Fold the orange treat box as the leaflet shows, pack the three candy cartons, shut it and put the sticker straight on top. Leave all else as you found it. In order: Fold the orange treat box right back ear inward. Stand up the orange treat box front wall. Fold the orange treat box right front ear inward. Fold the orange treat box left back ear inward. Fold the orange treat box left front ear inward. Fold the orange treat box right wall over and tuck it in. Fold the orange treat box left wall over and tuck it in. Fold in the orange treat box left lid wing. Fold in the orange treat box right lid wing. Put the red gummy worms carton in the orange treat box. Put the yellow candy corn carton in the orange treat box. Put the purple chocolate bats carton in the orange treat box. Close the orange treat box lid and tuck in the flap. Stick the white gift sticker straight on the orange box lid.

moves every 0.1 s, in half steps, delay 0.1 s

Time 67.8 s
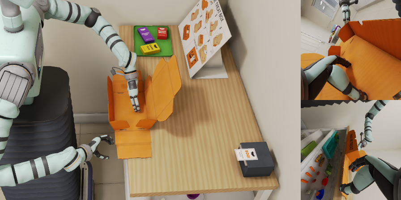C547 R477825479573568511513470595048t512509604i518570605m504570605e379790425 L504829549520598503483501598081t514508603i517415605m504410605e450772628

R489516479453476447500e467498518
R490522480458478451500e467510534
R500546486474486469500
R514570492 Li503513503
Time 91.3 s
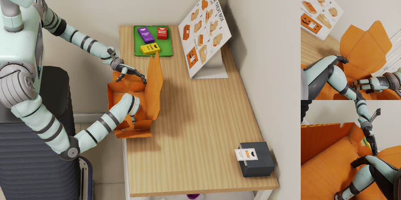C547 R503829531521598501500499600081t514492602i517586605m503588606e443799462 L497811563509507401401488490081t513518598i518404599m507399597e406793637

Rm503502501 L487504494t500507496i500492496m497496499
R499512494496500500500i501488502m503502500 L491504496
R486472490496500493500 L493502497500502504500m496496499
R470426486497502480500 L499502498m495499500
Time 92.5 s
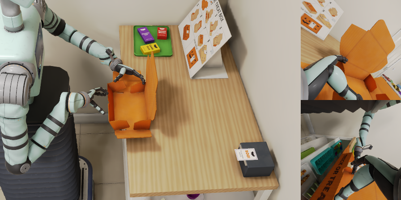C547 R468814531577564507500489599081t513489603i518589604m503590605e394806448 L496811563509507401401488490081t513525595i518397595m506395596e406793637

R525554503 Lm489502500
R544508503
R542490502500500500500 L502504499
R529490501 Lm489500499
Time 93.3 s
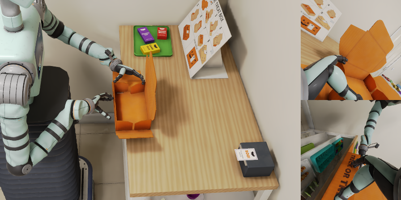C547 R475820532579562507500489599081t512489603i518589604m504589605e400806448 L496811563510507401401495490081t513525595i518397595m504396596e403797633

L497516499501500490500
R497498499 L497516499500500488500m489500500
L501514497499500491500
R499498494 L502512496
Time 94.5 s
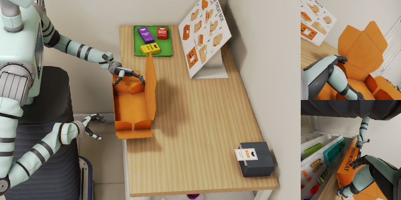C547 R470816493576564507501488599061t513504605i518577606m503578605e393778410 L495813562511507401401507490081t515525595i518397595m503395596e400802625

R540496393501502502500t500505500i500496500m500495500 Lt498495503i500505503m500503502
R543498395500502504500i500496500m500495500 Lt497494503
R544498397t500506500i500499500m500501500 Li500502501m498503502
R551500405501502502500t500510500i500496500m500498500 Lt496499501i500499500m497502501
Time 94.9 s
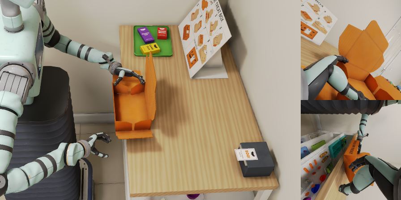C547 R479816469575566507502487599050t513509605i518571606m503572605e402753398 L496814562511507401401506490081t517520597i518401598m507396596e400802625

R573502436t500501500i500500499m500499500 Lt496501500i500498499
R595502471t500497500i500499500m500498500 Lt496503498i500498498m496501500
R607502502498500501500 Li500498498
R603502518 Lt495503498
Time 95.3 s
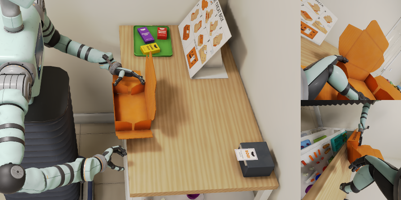C547 R495817460574567508502486599047t513511605i518570605m503571605e415746398 L496814562511507401401506490081t518521597i518400597m507396596e400802625

R564500517 Li500498499m496501501
hold
hold
Lt495501499
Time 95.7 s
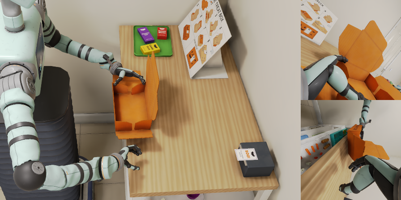C547 R507817462574567507502487599048t512509605i518570606m503570605e428747401 L496814562511507401401506490081t517523596i518398596m508394596e400802625

hold
hold
R499496503 L500504500
hold
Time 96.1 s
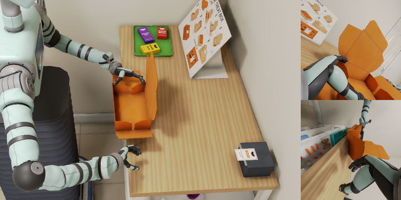C547 R507817462574567507502487599048t512509605i518570606m503570605e428747401 L496814562510507401401506490081t517523596i518398596m507395596e400802625

hold
hold
R502484534 Li500499500
R506468562
R501462563
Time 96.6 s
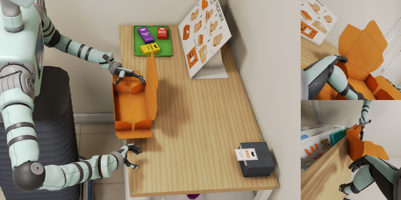C547 R507816466574567507502487599048t512509605i518570606m503570605e428748401 L496814562511507401401506490081t517524596i518398596m507395596e400802625

R497462556
R494462551 Lt496499501i500501500
R494466555 Lt496498501
R495468571m501502500 Lm496503501
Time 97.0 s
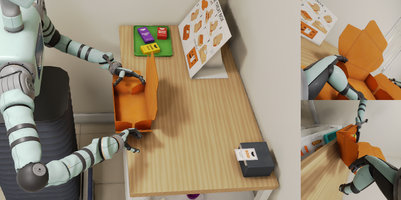C547 R506807479574567507502487599047t512509605i517569606m503569605e431752403 L496814562511507401401506490081t517523596i518398596m508394596e400802625

R493470587500498500500m501502500e527554528
R488482599 Lm496502501
R489496603m501501500
R495502590
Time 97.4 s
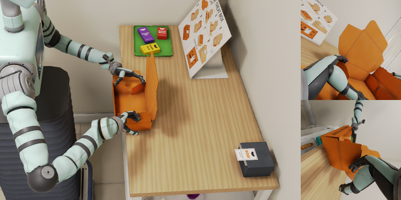C547 R504803499574567508502487599048t512509605i518570606m503570605e438767412 L496814562511507401401506490081t517522597i518398596m508395596e400802625

R500506573 Lt496501499
R509520556 Lt496502499
R514536541i500504500m499500500
R511542526i501505500m499499500
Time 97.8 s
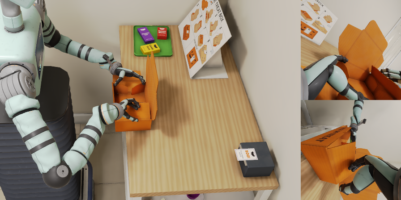C547 R505806514574567508502487599047t512509605i517566605m504570605e442778423 L496814562511507401401506490081t517521597i518398596m508395596e400802625

R507542512i501505500 Li499499500
R504542502i501505500 Lt495502499
R501538497
R500522496 Lt495502499
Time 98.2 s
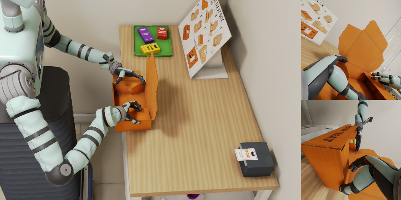C547 R507815516574567508501487599049t512509605i517571605m503570605e441782426 L496814562510507401401506490081t518522596i518397596m508395596e400802625

R499506498i501500500
Ri501499500
Ri501498500
Rt500503500i501500500m500497500
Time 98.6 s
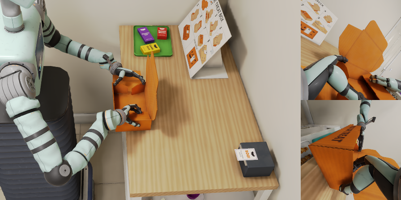C547 R507818516574567508501486599050t512509605i518573605m503570605e440783426 L496814562510507401401506490081t518523596i518397596m508395596e400802625

R501502497497498502500t500505500m500495500
R500506493493496504500i501500500
R502508492493496504500t500504500i500499500m500495500
R500508493493494504500t500504500i500499500m500495500
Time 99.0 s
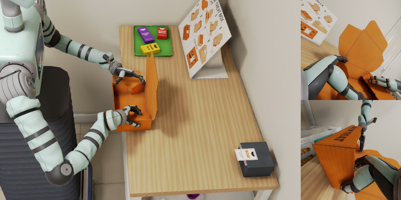C547 R507819515572569507500490599043t513513605i518574605m503565605e443780425 L496814562510507401401506490081t518523596i518397596m508395596e400802625

R500506493494494506500t500504500m501500500
R502506492494494506500t500504500m501500500
R502506492493494504500t500504500
R500508493492496505500t500504500
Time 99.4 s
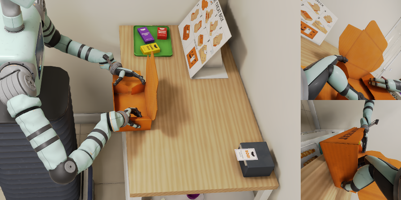C547 R507821513570571508495494600039t513518605i517574605m503566605e446775424 L496814562510507401401506490081t518523596i518397596m508395596e400802625

R500508493492496505500t500504500m500499500
R502508492494494506500t500504500m500499500
R501508494494494506500t500504500m500499500
R501506494493494504500t500504500
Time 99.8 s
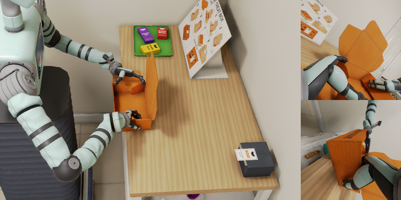C547 R507823512566574507491499600035t513522605i518573605m503567606e450771423 L496814562510507401401506490081t518523596i518397596m508395596e400802625

R501506497494494506500t500504500m501499500
R500506500496494505500t500501499i500497500
R500504500495496503500t501509497i500491500m501495499
R500502500496496500500t502518493i500484499m500491498
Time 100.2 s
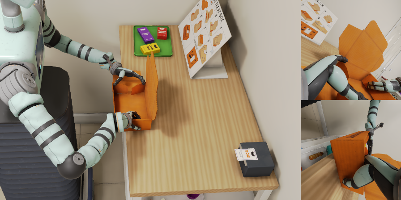C547 R508825512564577507487502599030t513527604i517571605m504566605e454768424 L496814562510507401401506490081t518523596i518397596m508395596e400802625

R500500500497496499500t502524489i500481497m500489497
R498498501497498499500t501515494i500490499m500494499
Rt502517493i500490499
R498496504500500500500t503519491i500488498m500495498
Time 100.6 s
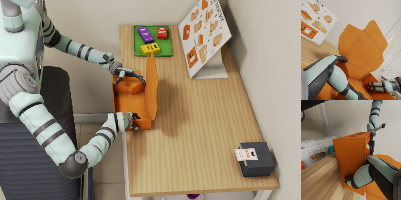C547 R508825512564577506486504599020t513530603i518565605m503561605e454767424 L496814562511507401401506490081t518523596i518397596m508395596e400802625

Rt503522489i500486497m500494498
R498498504503502501500
R498498504510510501500t503525488i499483496m501491498
R498496504515518502500
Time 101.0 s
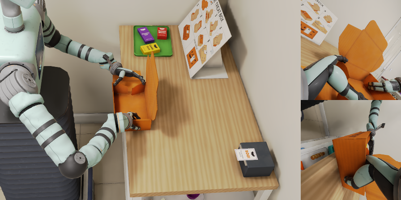C547 R508825512564577507489501599019t513531602i518564605m503561604e453769424 L496814562510507401401506490081t518523596i518397596m508395596e400802625

R498496504517522501500
R498496504519524500500t505526488i500486497
R499494506519524500500
R500494504519520500500
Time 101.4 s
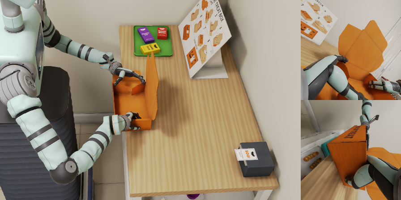C547 R508825511564577506506488599014t510532603i518558604m504559604e444779424 L496814562511507401401506490081t518523596i518397596m508395596e400802625

R499494506512512500500
R498494504504506500500t508523488i499492498m499491498
R499494506m499491497
Rt509526487i499490497m499488497
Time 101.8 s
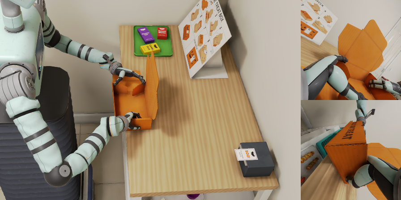C547 R508825511564577506511483598011t510534602i517556604m504559604e440782425 L496814562511507401401506490081t518524596i518397596m508395595e400802625

Rt509527486
hold
hold
Rt508524486i500495499
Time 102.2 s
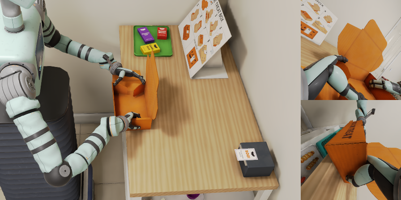C547 R508825511564577506512483598005t511536602i517552603m503556604e440782425 L496814562511507401401506490081t518524596i518397596m508394595e400802625

R499494506501498497500t508521489i500497499m500493497
R499494506497492483500t508517492i500501500m500494498
R501494506491486470500t507513494i500503500m500496498
R501502506493488478500t505512495i500504501m500497499
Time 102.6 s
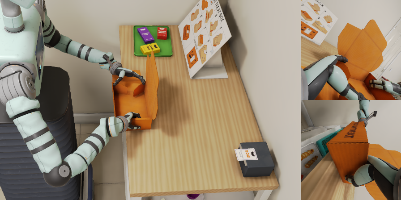C547 R509824511571570507505486599007t515535603i517553603m503555604e440782425 L496814562511507401401506490081t518524596i518397596m508394595e400802625

R499510506t502510496i500501501m500499500
R498518504500498496500t500510496i500501500m500501500
R498522504t498509497m500499500
R499520503i500501500m500499500
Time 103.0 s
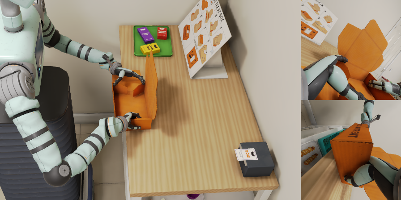C547 R508825512572569507503487599010t513533603i517555604m503555604e440782425 L496814562511507401401506490081t517523596i518397596m508395595e400802625

Rt501509497
Rt502509497i500501501
Rm500501500
Ri500501500
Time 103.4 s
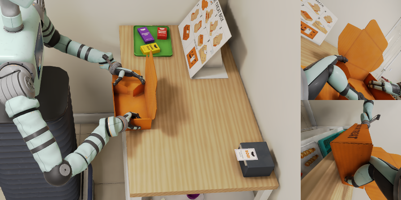C547 R508825512570571507503488599011t511532604i517557604m503555604e441781425 L496814562511507401401506490081t517523596i518397596m508395595e400802625

hold
hold
Rt502508497
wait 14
R503508501t502505499i500502501m500502501
R502498499t502490502i500510502m500511502
R502490499t501474502i501519502m500517502
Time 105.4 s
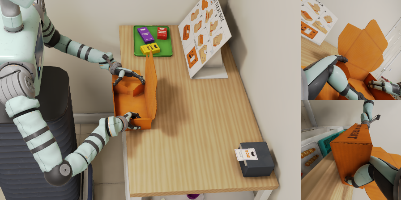C547 R508825512571570507503488599016t512531604i517560605m503558605e441781425 L496814562511507401401506490081t517523596i518397596m508395596e400802625

R498482501t500469500i501519500m500521500 L499500498
R491462501t500476499m500516499 L499492498
R486442500i500506499m500509499 L498480501
R477430500 L496468509
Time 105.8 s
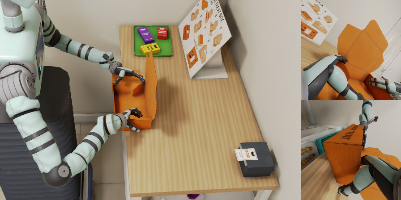C547 R507819512573568507502487599063t513503605i518578605m503578606e440781424 L496813562511507401401506490081t514524596i517397596m505396596e400801626

R468432508499500503500 L494464518502502496500t499501499i500499499m499500500
R467454530495498526500 L490474525522506479500
R472482553489494554500 L485488528547512462500
R474494564485492566500 L484496531557514455500e501472539
